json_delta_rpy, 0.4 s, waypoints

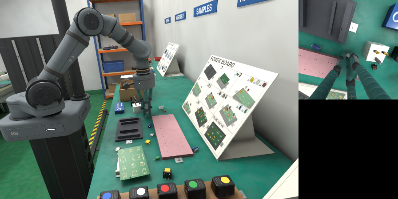R -12 483 18, -1 1 -100, -50 -87 0, 15. Base. Camera 775 440 396, -93 7 -36, 10 99 -7

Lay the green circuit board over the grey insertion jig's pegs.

{"arm": {"position": {"x": -0.1, "y": -0.4, "z": 0.9}, "grip": 0.22}, "base": {"forward": -0.1, "left": 0.0, "turn_left": 0.0}}
